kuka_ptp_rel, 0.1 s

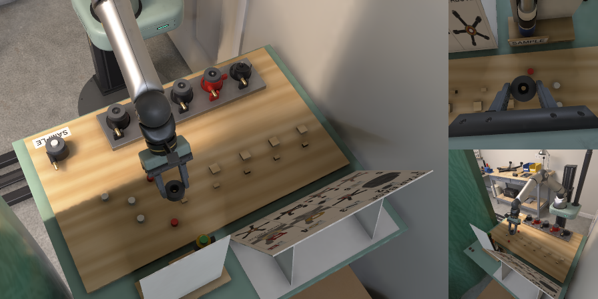R joints 25 43 21 74 -14 40 -4, 745 -140 911, 44 -1 -90, -1 -100 0, 47. Torso joints 422. Camera 1214 -358 1988, -41 30 -86, 49 87 7

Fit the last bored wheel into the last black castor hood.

PTP_REL {A1 -1.19, A2 -2.66, A3 -0.50, A4 4.64, A5 -0.13, A6 -2.16, A7 2.03}
GRIP(36.1)
